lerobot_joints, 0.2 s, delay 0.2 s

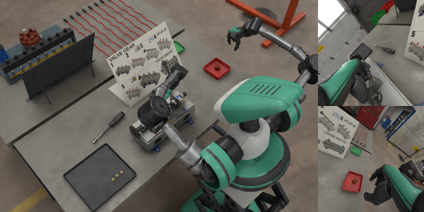R joints 111 87 -77 114 -103 86 -140, 472 -400 250, 0 0 -100, 97 -25 0, 23, tips 15 21 125, 15 73 125, 6 44 74, -10 40 66, -21 39 59. L joints 133 15 -121 95 103 -101 146, 487 98 154, 0 0 -100, -17 -98 0, 0, tips 18 -35 106, 18 -56 108, 7 -43 66, -10 -41 59, -21 -40 53. Torso joints 226. Base. Camera -263 698 1404, 47 -38 -80, -65 -76 -2
{"right_j1.pos": 111.2, "right_j2.pos": 86.7, "right_j3.pos": -76.6, "right_j4.pos": 114.0, "right_j5.pos": -102.9, "right_j6.pos": 85.8, "right_j7.pos": -139.9, "right_grip.pos": 24, "right_thumb_x.pos": 14.9, "right_thumb_y.pos": 20.6, "right_thumb_z.pos": 124.7, "right_index_x.pos": 15.0, "right_index_y.pos": 73.2, "right_index_z.pos": 125.1, "right_middle_x.pos": 5.8, "right_middle_y.pos": 43.5, "right_middle_z.pos": 74.3, "right_ring_x.pos": -9.6, "right_ring_y.pos": 40.2, "right_ring_z.pos": 65.6, "right_little_x.pos": -21.3, "right_little_y.pos": 38.9, "right_little_z.pos": 59.4, "left_j1.pos": 133.0, "left_j2.pos": 14.8, "left_j3.pos": -120.6, "left_j4.pos": 94.9, "left_j5.pos": 102.9, "left_j6.pos": -101.2, "left_j7.pos": 146.4, "left_grip.pos": 0, "left_thumb_x.pos": 18.0, "left_thumb_y.pos": -35.4, "left_thumb_z.pos": 105.9, "left_index_x.pos": 18.5, "left_index_y.pos": -56.4, "left_index_z.pos": 107.9, "left_middle_x.pos": 6.8, "left_middle_y.pos": -43.4, "left_middle_z.pos": 66.2, "left_ring_x.pos": -9.6, "left_ring_y.pos": -40.6, "left_ring_z.pos": 59.2, "left_little_x.pos": -21.3, "left_little_y.pos": -40.0, "left_little_z.pos": 53.4, "t1.pos": 225.7, "forward.pos": 0.0, "left.pos": 0.0, "turn_left.pos": 0.0}

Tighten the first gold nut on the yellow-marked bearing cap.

{"right_j1.pos": 111.1, "right_j2.pos": 86.8, "right_j3.pos": -76.7, "right_j4.pos": 114.1, "right_j5.pos": -103.1, "right_j6.pos": 85.6, "right_j7.pos": -139.9, "right_grip.pos": 24, "right_thumb_x.pos": 15.0, "right_thumb_y.pos": 20.6, "right_thumb_z.pos": 124.7, "right_index_x.pos": 15.0, "right_index_y.pos": 73.4, "right_index_z.pos": 125.2, "right_middle_x.pos": 5.7, "right_middle_y.pos": 43.6, "right_middle_z.pos": 74.5, "right_ring_x.pos": -9.7, "right_ring_y.pos": 40.2, "right_ring_z.pos": 65.1, "right_little_x.pos": -20.7, "right_little_y.pos": 39.2, "right_little_z.pos": 59.6, "left_j1.pos": 137.3, "left_j2.pos": 31.6, "left_j3.pos": -120.4, "left_j4.pos": 116.4, "left_j5.pos": 80.3, "left_j6.pos": -79.5, "left_j7.pos": 108.6, "left_grip.pos": 0, "left_thumb_x.pos": 17.9, "left_thumb_y.pos": -41.1, "left_thumb_z.pos": 103.2, "left_index_x.pos": 19.7, "left_index_y.pos": -49.5, "left_index_z.pos": 104.1, "left_middle_x.pos": 6.8, "left_middle_y.pos": -43.9, "left_middle_z.pos": 64.2, "left_ring_x.pos": -9.6, "left_ring_y.pos": -41.7, "left_ring_z.pos": 57.1, "left_little_x.pos": -21.2, "left_little_y.pos": -40.8, "left_little_z.pos": 51.8, "t1.pos": 227.0, "forward.pos": -0.1, "left.pos": 0.1, "turn_left.pos": 0.0}
